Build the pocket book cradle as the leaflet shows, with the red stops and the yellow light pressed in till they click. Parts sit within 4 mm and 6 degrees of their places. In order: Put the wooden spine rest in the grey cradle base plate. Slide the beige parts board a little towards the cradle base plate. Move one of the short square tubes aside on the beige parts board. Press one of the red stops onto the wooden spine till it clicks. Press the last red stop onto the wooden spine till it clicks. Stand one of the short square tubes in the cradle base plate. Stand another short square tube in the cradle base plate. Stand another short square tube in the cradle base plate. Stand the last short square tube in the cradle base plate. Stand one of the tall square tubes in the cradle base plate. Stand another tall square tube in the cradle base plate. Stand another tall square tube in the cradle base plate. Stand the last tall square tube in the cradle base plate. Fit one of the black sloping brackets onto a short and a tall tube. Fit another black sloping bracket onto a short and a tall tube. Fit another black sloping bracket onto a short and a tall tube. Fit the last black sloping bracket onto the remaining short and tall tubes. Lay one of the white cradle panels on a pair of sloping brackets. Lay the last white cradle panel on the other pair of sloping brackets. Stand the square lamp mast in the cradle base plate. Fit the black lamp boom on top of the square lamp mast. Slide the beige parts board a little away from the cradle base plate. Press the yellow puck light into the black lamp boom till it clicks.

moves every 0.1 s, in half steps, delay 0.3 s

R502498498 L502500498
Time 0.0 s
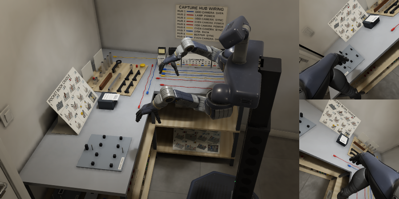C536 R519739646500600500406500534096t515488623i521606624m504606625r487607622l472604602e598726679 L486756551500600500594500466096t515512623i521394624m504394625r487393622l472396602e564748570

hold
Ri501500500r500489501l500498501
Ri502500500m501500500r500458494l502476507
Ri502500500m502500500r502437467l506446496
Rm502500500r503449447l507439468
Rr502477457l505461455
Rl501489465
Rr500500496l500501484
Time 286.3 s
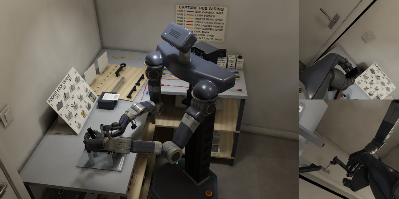C536 R427754530404499472528496404028t515526624i524568626m506568625r490540566l479539559e499794626 L414740509464520591588475540015t515470624i524441625m506439625r490457556l478458551e514769502

R450492599482520501500 L493494571476520505500
R452492597480520500500 L494496576474522505500
R452492597480520500500 L495498578473522505500e480482502
R452492597482520499500 L497502578473522505500
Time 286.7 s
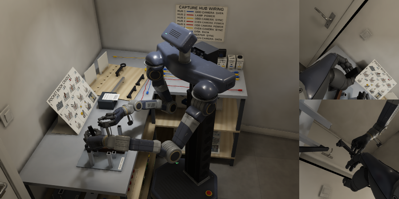C536 R417752549401496485515482403028t515526624i524568626m506568625r490540566l479539559e517791626 L414740515469525592591479537015t515470624i524441625m506439625r490457556l478458551e512768502

R454494597482520499500 L497510578472522503500
R456494598480520500500e497500515 L495518580474524503500t503482494i497511496
R458496600479522498500e500500508 L495526580474524505500
R463498603479522496500e502498502 L497534578473522505500
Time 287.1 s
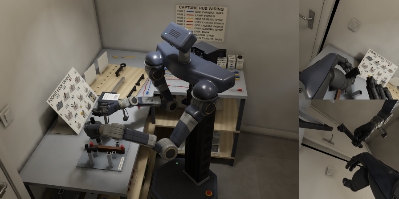C536 R407750571400494500502468405028t515526624i524568626m506568625r490540566l479539559e519790631 L413741532483543589596489524015t515470624i524441625m506439625r490457556l478458551e508765503

R471498601479522496500e506498497 L497544578473522505500
R477498602478522494500e507500493 L497552580474522505500
R485502603478522492500e508500488 L497558580474522505500
R492504604478524490500e510500480 L497560578474522505500
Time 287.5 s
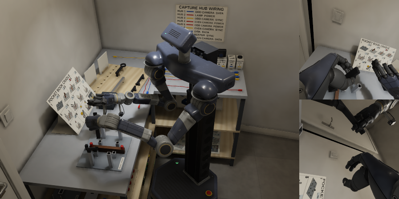C536 R398749593401497515488454412028t515526624i524568626m506568625r490540566l479539559e519790633 L412747549496560580600495508015t515470624i523440625m506439625r490457556l478458551e504763507

R497508602478524490500e512500467 L498560572474520505500
R503508591480520490500e507500460 L499552559478518504500
R506506554488512492500e503500473 L500530533
R505502517 L502508508498502502500
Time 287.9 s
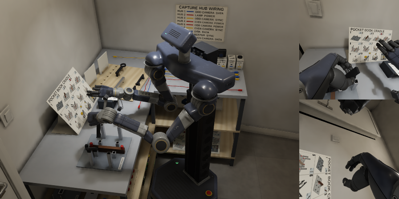C536 R394750616405507532471442424028t515525624i524568626m506568625r490540566l479539559e521790630 L412760566507574566600499492015t515470624i523440625m506439625r490457556l478458551e500762513

L504498499500500502500
hold
hold
R503500507500502500500 L502502500
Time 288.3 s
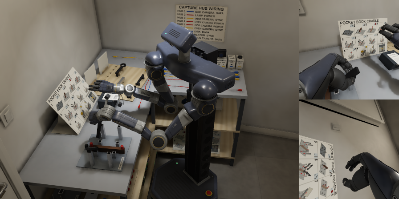C536 R394752629409515539461437433028t515525624i524568626m506568625r490540566l479539559e522789625 L411768574510581558599500483015t515470624i523440625m506439625r490457556l478458551e499762517

R508504543491510494500 L502520502
R518512580483518487500 L503538504498500500500
R527516597479522484500 L503528504
R533520597478522482500 L502508500
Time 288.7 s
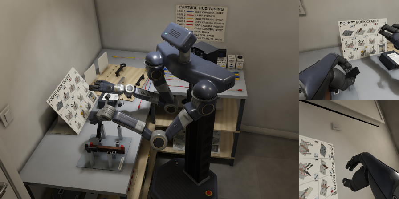C536 R394752629410515540460437434028t515525624i524568626m506568625r490540566l479539559e522789625 L411768573510581558599500483015t515470624i523440625m506439625r490457556l478458551e499762517

R539522596480522479500
R545522593480520479500
R550526590479520478500 L504498499
R556526587479520478500
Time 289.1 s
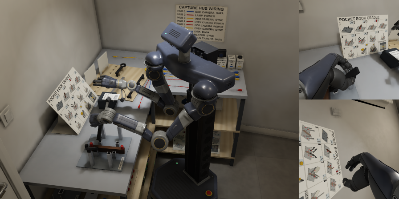C536 R399756649419532549444434450028t515525624i524568626m506568625r490540566l479539559e521789618 L411774574510581558599500483015t515470624i523440625m506439625r490457556l478458551e500764517

R559528584481518477500
R560528580481518477500
R562530580481518475500
R562530580481518475500
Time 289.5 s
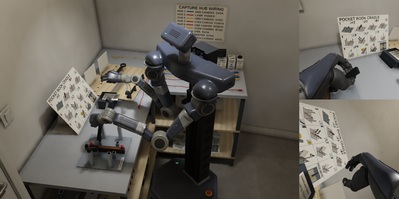C536 R409762666432550553429437467028t515525624i524568626m506568625r490540566l479539559e517791613 L411774574510581558599500483015t515470624i523440625m506439625r490457556l478458551e500764517

R562532580481518475500
R560532580481518475500
R560530580481516475500
R562530580481516475500e414492561
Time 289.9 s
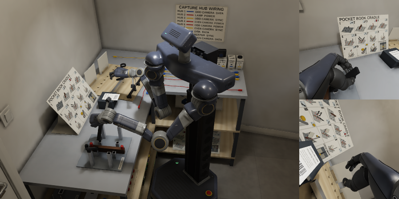C536 R424770686451570553415449489028t515525624i524568626m506568625r490540566l479539559e505793615 L411774574510581558599500483015t515470624i523440625m506439625r490457556l478458551e500764517

R562532580481518475500e425484567 Lt502482495i498512496m500507497
R563532582481518475500e434478572
R560530580481516477500
R560530580481516477500
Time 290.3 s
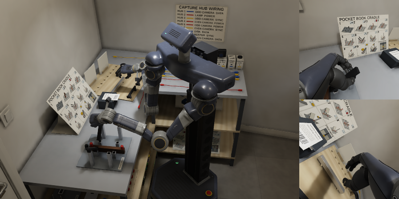C536 R438778703472584546407465507028t515525624i524568626m506568625r490540566l479539559e486793626 L411774574510581558599500483015t515470624i523440625m506439625r490457556l478458551e500764517

R560532580481518475500
R560532576483518477500
R546536558488512482500
R529538535494508489500
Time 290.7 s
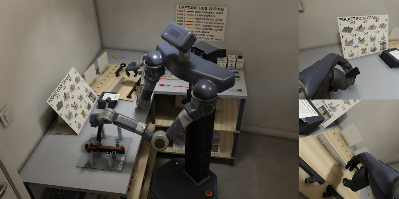C536 R452786721492593535404484523028t515525624i524568626m506568625r490540566l479539559e474787642 L411774574510581558599500483015t514470625i523441625m506439625r490457556l478458551e501764517

R513526516497504494500
hold
hold
hold
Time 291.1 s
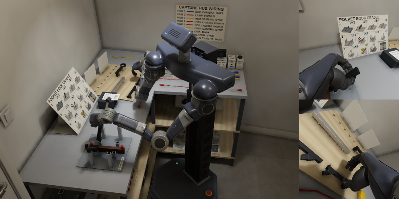C536 R462794733508597525405499533028t515525624i524568626m506568625r490540566l479539559e472783652 L411774574510581558599500483015t514470625i523441625m506439625r490457556l478458551e501764517

hold
hold
L502498500500498498500
L500500500
L500500500500496498500
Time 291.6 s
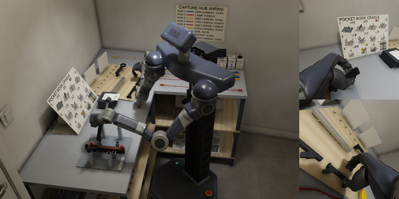C536 R463795734509597524406500533028t515525624i524568626m506568625r490540566l479539559e472783652 L411774574510581558599500483015t514470625i523441625m506439625r490457556l478458551e501764517

hold
L502500500500496500500
L502502500
L504506499
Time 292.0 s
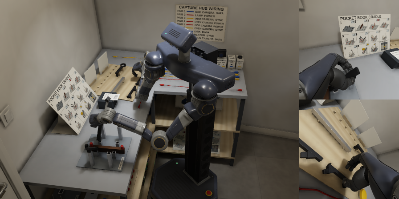C536 R463795734509597524406500533028t515525624i524568626m506568625r490540566l479539559e472783652 L411774574510581558599498486015t514470625i523441625m506439625r490457556l478458551e500764518

L504508499
L504508497
L502508500
L502508500
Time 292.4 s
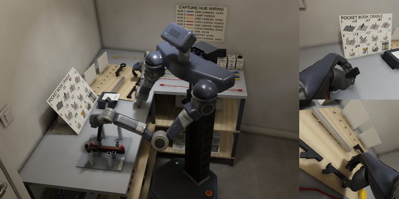C536 R463795734509597524406500533028t515525624i524568626m506568625r490540566l479539559e472783652 L411775574509581558599498487015t514470625i523441625m506439625r490457556l478458551e501764518

L502506500
L504506499
L504508499
L502508500
